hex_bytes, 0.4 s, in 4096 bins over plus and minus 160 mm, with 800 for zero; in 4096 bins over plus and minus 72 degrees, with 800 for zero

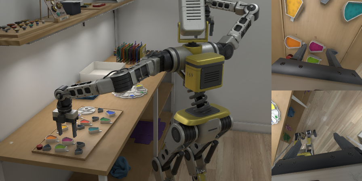R 424 435 2085, 0 100 0, 88 0 47, 110. L -343 750 1390, 0 100 1, 95 0 -30, 66. Base. Camera 1588, -1 36 93, 100 2 0

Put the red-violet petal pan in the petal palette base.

8008008008008008000007B67EA8167F87FA7EF669800800800
